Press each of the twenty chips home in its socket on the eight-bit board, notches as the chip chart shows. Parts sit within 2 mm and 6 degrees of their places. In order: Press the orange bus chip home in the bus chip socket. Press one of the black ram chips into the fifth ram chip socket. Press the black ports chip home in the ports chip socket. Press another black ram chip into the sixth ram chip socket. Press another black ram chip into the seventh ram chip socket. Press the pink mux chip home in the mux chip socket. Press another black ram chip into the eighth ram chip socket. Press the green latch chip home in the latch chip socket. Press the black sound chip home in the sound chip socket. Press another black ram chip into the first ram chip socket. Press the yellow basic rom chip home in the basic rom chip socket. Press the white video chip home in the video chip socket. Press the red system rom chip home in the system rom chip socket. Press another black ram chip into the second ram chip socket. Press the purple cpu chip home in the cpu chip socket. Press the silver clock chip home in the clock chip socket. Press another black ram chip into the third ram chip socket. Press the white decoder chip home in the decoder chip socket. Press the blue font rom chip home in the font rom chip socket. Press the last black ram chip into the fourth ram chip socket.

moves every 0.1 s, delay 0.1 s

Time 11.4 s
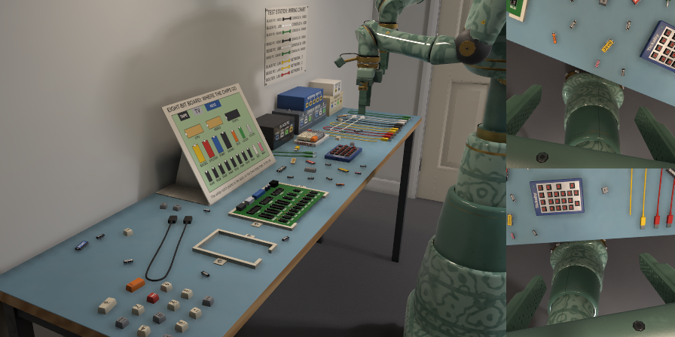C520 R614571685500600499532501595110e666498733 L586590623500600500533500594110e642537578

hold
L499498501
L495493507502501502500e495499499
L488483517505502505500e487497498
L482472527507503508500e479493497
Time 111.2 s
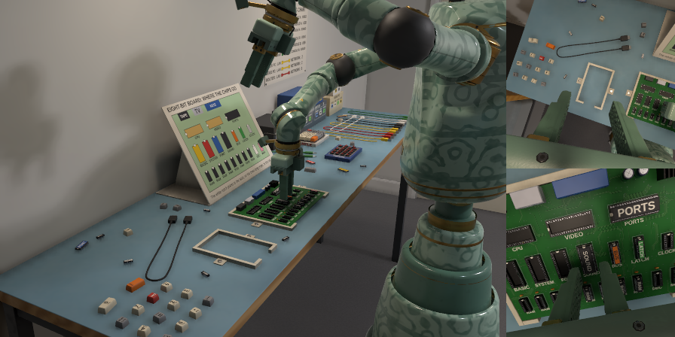C520 R524636564500600500547500588022e564558620 L499553505462593499542518589032e559521448

R506460533503501503500 L516558506488534493500
R508460542503501504500 L517559506489534492500
R509461548503500504500 L517559507490534492500
R510461551503500504500 L517559507491535492500
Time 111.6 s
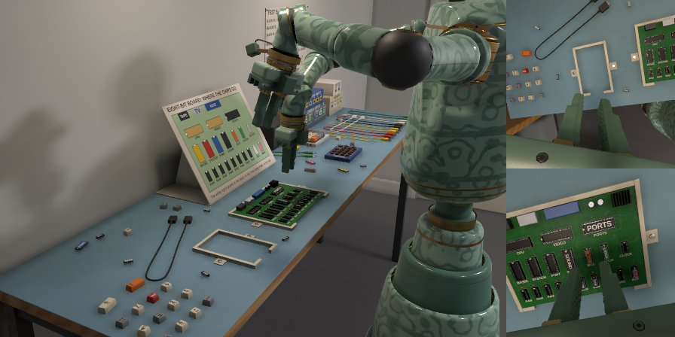C520 R526620577494600504548500588022e562546636 L505576508472596499580523555018e558529447

R510462552503500504500 L517560507492536493500
R510463552503500503500 L517559506493536493500
R510463552503500503500e524474545 L517559506494535493500
R510462552503500503500 L517559506495535492500
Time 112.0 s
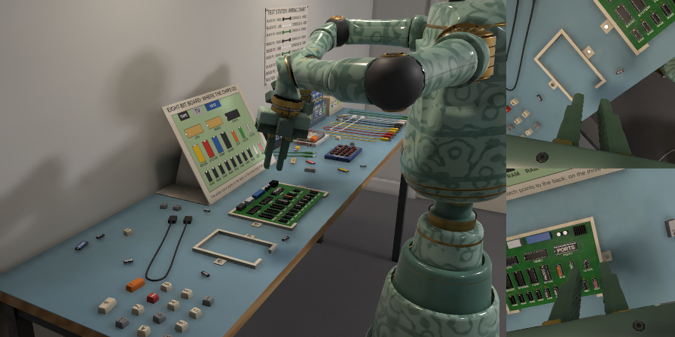C520 R529605598487599507548500588022e568532657 L512601511483599500598517506018e557538448

R510462552503501504500 L516558506496536492500
R509463551503501504500 L513552505498533493500e493519511
R510463551503500503500 L510545504499529495500
R510463551503500503500 L506533503499524496500
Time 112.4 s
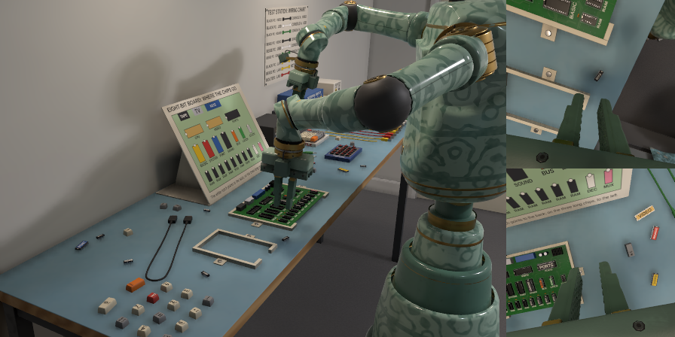C520 R532589619481598510548500588022e580522674 L519626513495600500590504457018e554548453

R510462552503500504500 L504523501499519497500
R510462553503501504500 L502512500500510498500
R510462552503501504500
R510463551504500504500 L500499500500500500500
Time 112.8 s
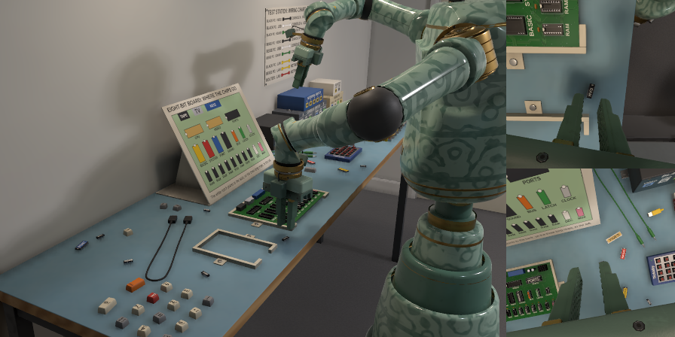C520 R536573641475596514548500588022e598514687 L521636514500600500575500434018e552552456

R509462552504500504500
R509462552503501504500
R509463551503501504500
R509466546503500503500
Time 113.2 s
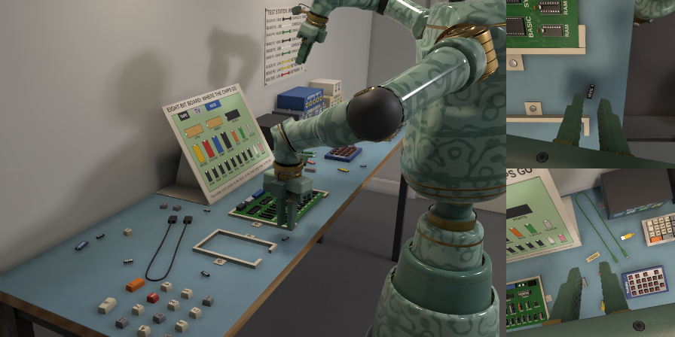C520 R539558662469593518548500588022e615511694 L521636514500600500575500434018e552552456

R508471540503500503500
R505478530
R503485521502501502500
R502492511
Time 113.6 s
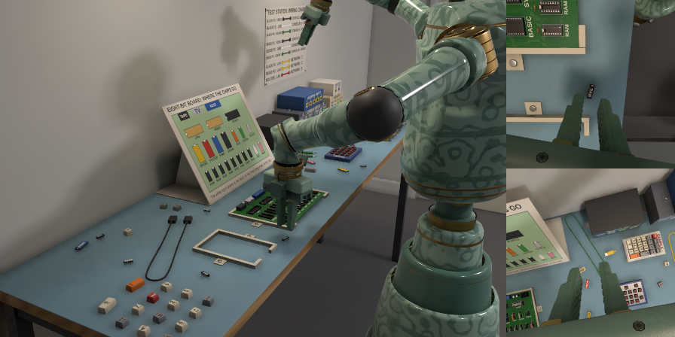C520 R542546678465591520548499588022e625511697 L521636514500600500575500434018e552552456

hold
hold
hold
hold
L500506500
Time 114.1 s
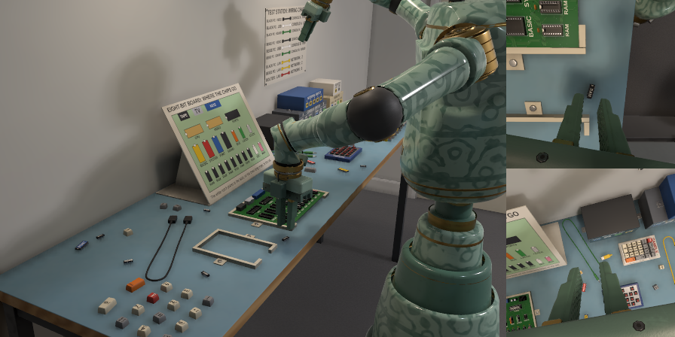C520 R542544681464591522549499587022e627511697 L521636514500600500575500434018e552552456

L500512500
L500515499
L501513500
L501511500
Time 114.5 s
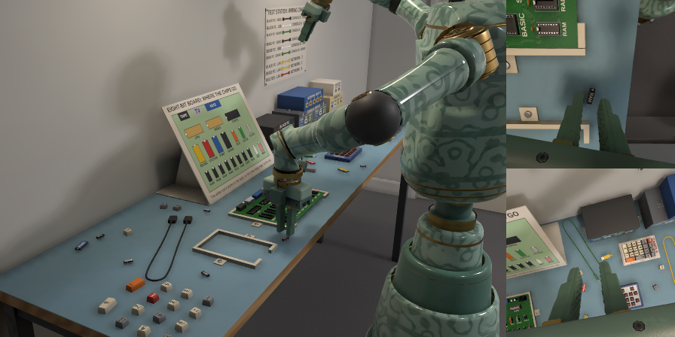C520 R542544681464591522549499587022e627511697 L520641514500600500575500434018e552554457

L501508500
L500505500
L499503500
L500502500
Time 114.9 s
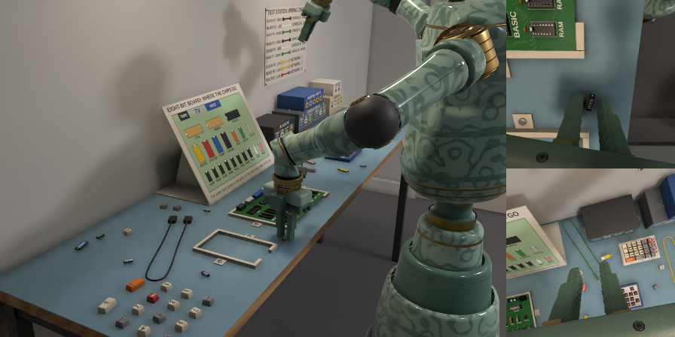C520 R542544681464591522549499587022e627511697 L520644514500600500575500434018e552556458

hold
hold
L500499500500500500482
hold
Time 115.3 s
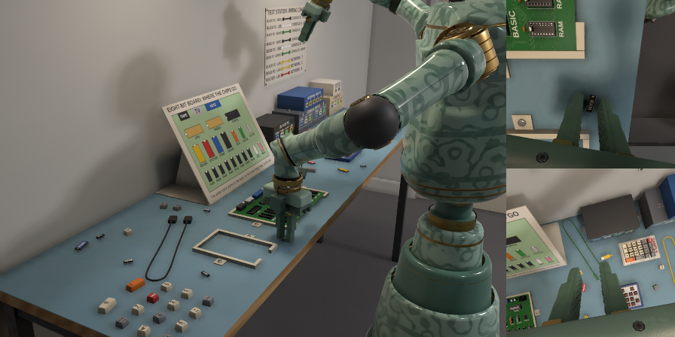C520 R542544681464591522549499587022e627511697 L520645514500600500575500434013e552556458

hold
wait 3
L501493500
L501486500500499500500
L500482500500491500500
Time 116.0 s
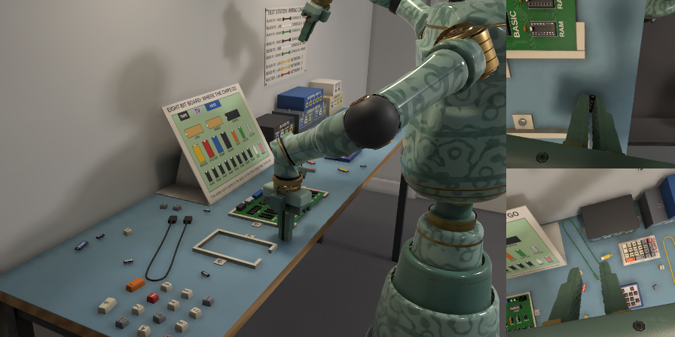C520 R542544681464591522549499587022e627511697 L520644514500600500575500434006e552556458

L500482501500481500500
L501480505501470500500
L501479510501462500500
L501481517500458499500
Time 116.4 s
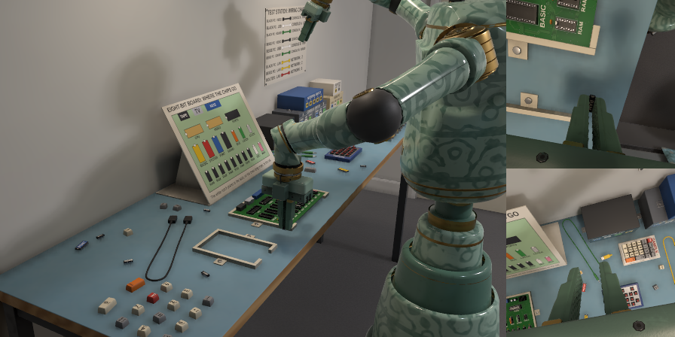C520 R542544681464591522549499587022e627511697 L520636515500600500589500455006e552553456

L501485523500457499500
L500491527500457500500
L500497528501457500500e485498521
L501503528501457500500
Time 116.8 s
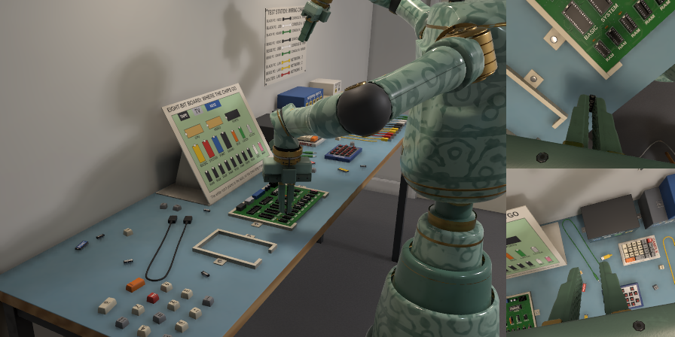C520 R542544681464591522549499587022e627511697 L520630524500600500599500515006e548551461

L501507527501458500500
L501512521500461500500
L501514514501464500500
L501513507501471500500
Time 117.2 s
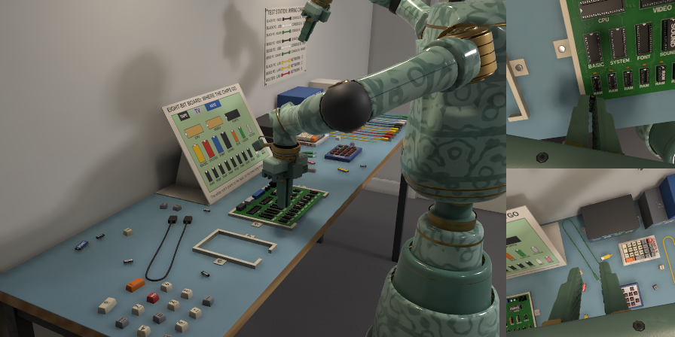C520 R542544681464591522549499587022e627511697 L520633534500600499573500568006e542553470

L501510503501478500500
L500505501500488500500
hold
hold
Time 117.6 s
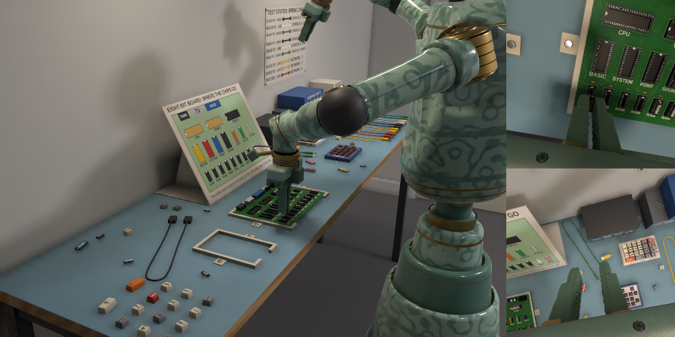C520 R542544681464591522549499587022e627511697 L520637536500600500548500588006e542555473

hold
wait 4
L501503499
L500506499500499500500
L500508499
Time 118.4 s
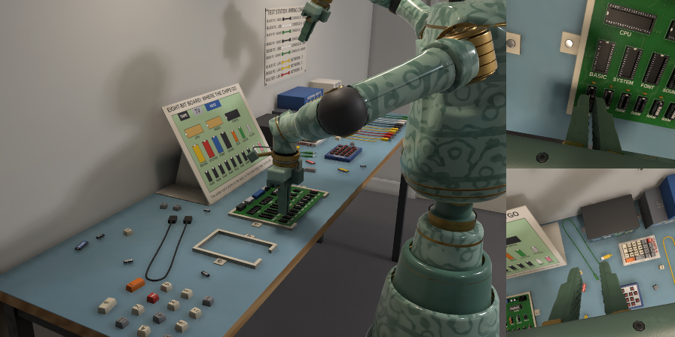C520 R542544681464591522549499587022e627511697 L521638536500600500547500588006e542555473

L500508500
L500507500
L501505500
L501504500
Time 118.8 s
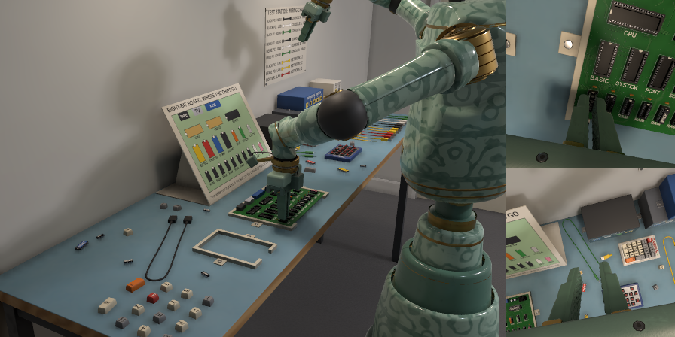C520 R542544681464591522549499587022e627511697 L520641536500600500547500588006e542557473

L500503500
hold
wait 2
L500503500
L500506500
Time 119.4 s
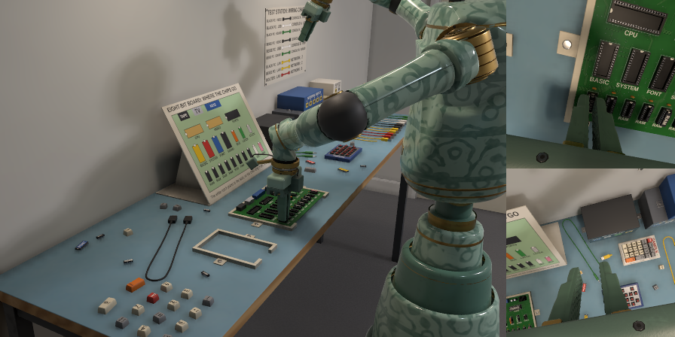C520 R542544681464591522549499587022e627511697 L520642536500600500547500588006e542558474

L500508500
L500510500
L500510499
hold
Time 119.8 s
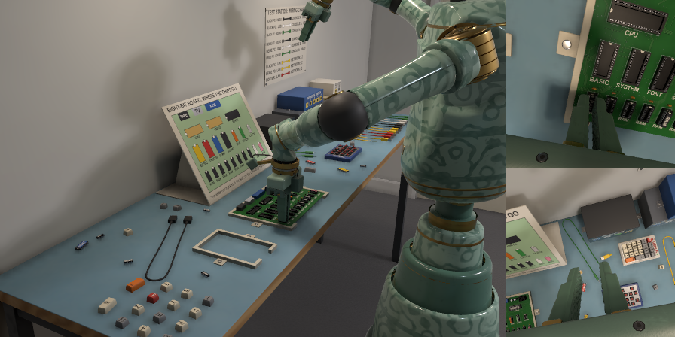C520 R543544681464591522549499587022e627511697 L520642536500600499547501588006e542558474

hold
L500505499
L500501499500500500510
L500500500500500500508
L500500500
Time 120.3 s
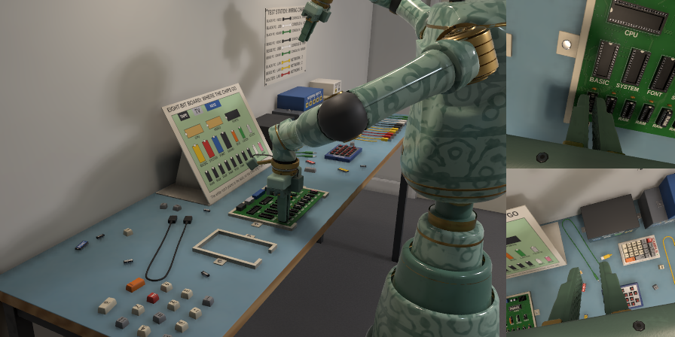C520 R542544681464591522549499587022e627511697 L520642536500600500547500588012e542558474

hold
L501498500
L500493500
L501485500
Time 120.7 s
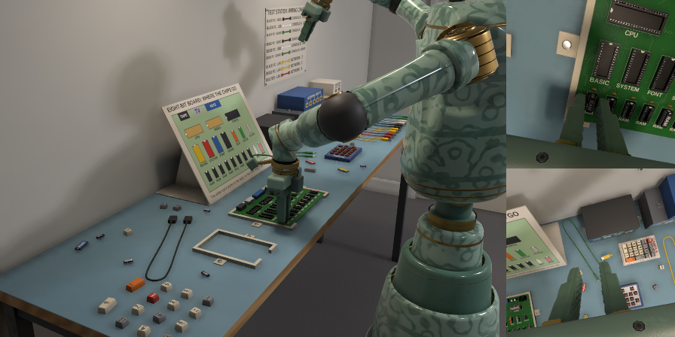C520 R542544681464591522549499587022e627511697 L520642536500600500547500588014e542558474

L506476505500502500500
L513472513500505500500
L524473525500507500500
L534479536500509500500
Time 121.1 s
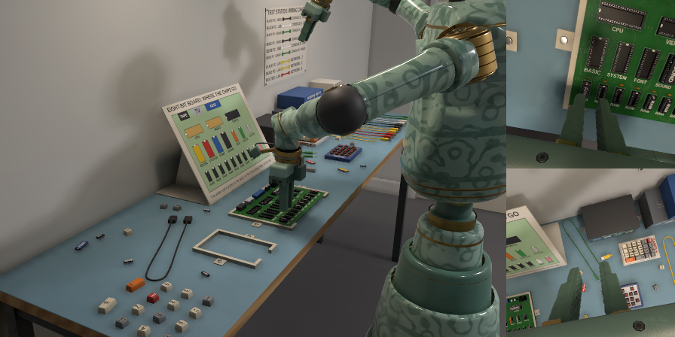C520 R542544681464591522549499587022e627511697 L523634539500600500550500587014e541554473

L541486543500510500500
L544491546500510500500
L546493548500509499500
L545494547500509499500
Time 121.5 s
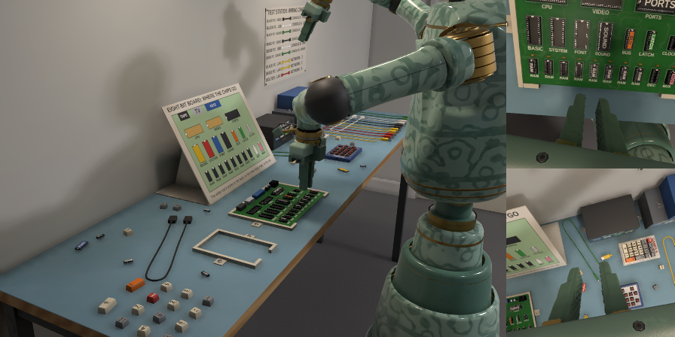C520 R542544681464591522549499587022e627511697 L538627556499600500561501579014e536553486

L541495543500509500500
L535496536501508500500
L526496526501506500500
L518497518500505499500
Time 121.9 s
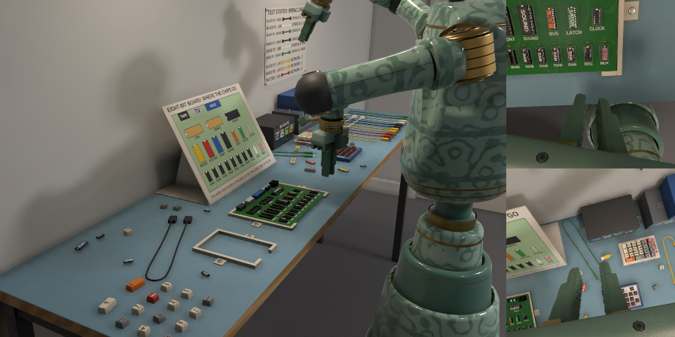C520 R542544681464591522549499587022e627511697 L554625574499600500570501571014e533554507

L510499509
L504500503
L501500500501500500500
hold
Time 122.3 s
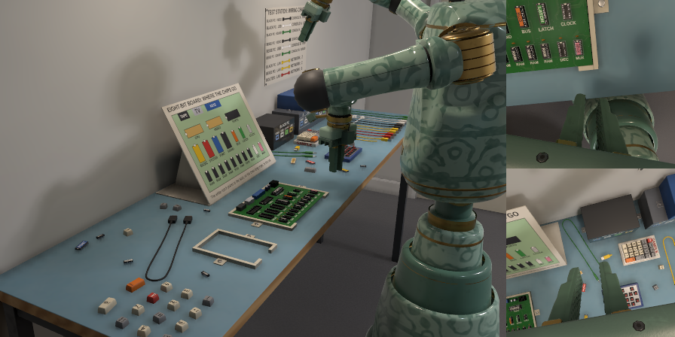C520 R542544681464591522549499587022e627511697 L559625579500600499573500568014e534554513

hold
hold
B500496500
B499488501
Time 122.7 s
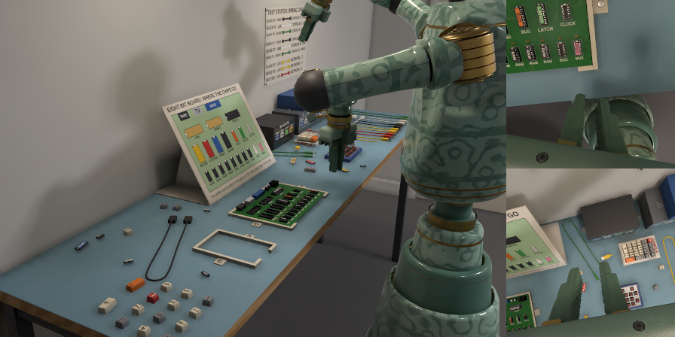C520 R542544681464591522549499587022e627511697 L559625579500600500573500568014e534554513

B499478501
B499470501
B498464502
B498457503
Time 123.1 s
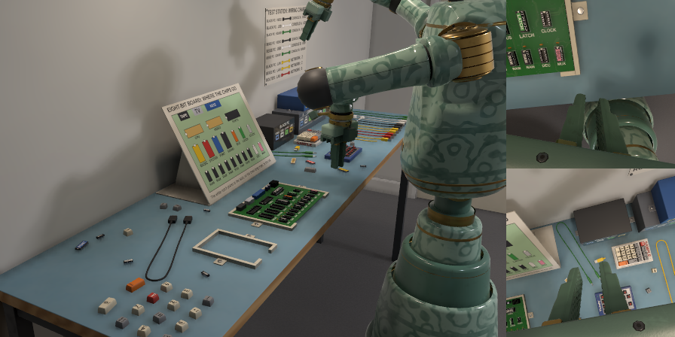C520 R545544690464591522549499587022e629511705 L562625588500600500573500568014e536554520

B497453503
B497450502
B497448502
B498448503
